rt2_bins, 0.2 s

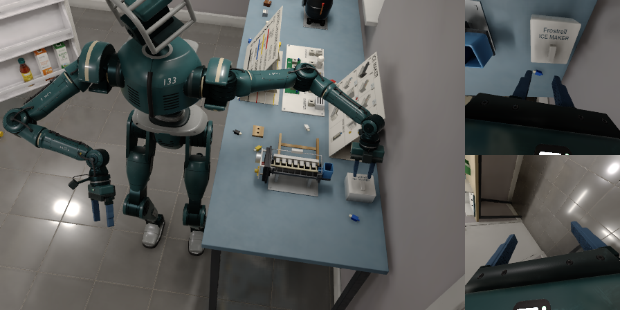R 474 -98 111, 68 20 -71, -44 -66 -61, 106. L 134 775 143, 28 9 -96, 8 99 11, 41. Base. Camera 1168 364 1371, -64 -5 -76, -14 99 6

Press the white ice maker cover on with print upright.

0 128 128 128 128 128 128 9 115 137 126 116 120 141 161 128 128 128
